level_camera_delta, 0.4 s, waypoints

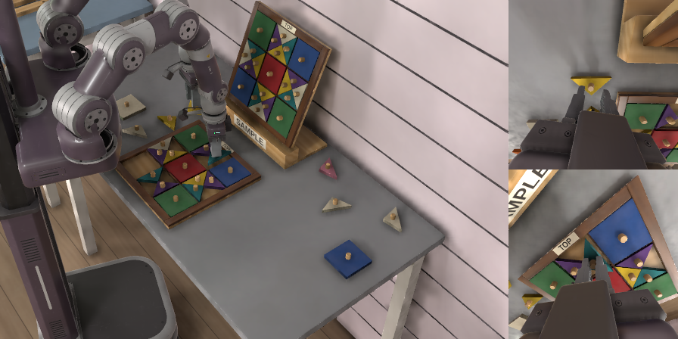R -99 1332 1466, 0 100 0, 18 0 -98, 13. L -180 1334 1710, -1 100 0, 46 0 -89, 32. Base. Camera 1389, 1 69 72, 100 -1 0

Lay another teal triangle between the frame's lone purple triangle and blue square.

R501508500500500500487 L498512504 B500500500
